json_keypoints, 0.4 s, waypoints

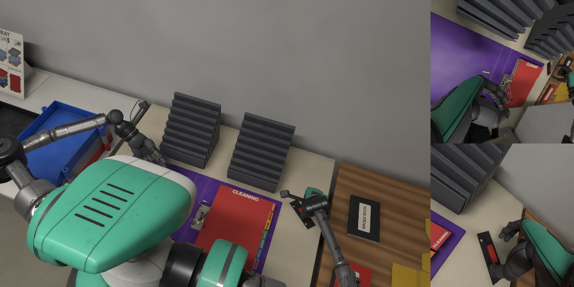R 512 -383 49, -1 -1 -100, 100 -5 -1, 55, tips 15 11 124, 23 81 125, 6 82 125, -10 40 66, -22 39 59. L 406 120 214, -41 -91 -7, -29 6 95, 7, tips 14 -35 124, 24 -58 126, 6 -58 125, -10 -40 66, -21 -39 60. Base. Camera -153 -252 1137, 59 20 -78, 35 -94 2
{"right": {"points": [513.2, -381.6, 169.4, 474.5, -380.9, 49.8, 549.6, -384.5, 49.1], "thumb": [15.0, 11.4, 124.4], "index": [23.4, 81.4, 125.1], "middle": [6.3, 81.8, 125.1], "ring": [-10.0, 40.5, 66.4], "little": [-21.6, 38.7, 59.3]}, "left": {"points": [454.9, 228.9, 222.2, 402.0, 120.4, 227.1, 410.1, 118.8, 201.0], "thumb": [14.5, -35.5, 124.1], "index": [23.6, -57.6, 125.8], "middle": [6.4, -58.1, 125.3], "ring": [-10.1, -40.0, 66.0], "little": [-21.3, -39.2, 59.6]}, "base": [0.0, 0.0, 0.000]}

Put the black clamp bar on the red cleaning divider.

{"right": {"points": [512.7, -382.5, 170.4, 478.4, -401.3, 50.9, 545.3, -366.7, 50.0], "index": [23.4, 81.6, 125.1], "middle": [6.3, 81.3, 125.0], "ring": [-10.1, 40.7, 66.4], "little": [-21.3, 38.6, 59.4]}, "left": {"points": [455.2, 228.9, 222.1, 402.3, 120.4, 226.8, 410.2, 118.8, 201.0], "thumb": [14.7, -36.2, 124.1], "index": [23.5, -57.6, 125.8], "middle": [6.3, -58.0, 125.4], "ring": [-10.0, -39.8, 65.8], "little": [-20.8, -38.7, 59.4]}, "base": [0.1, -0.1, 0.000]}
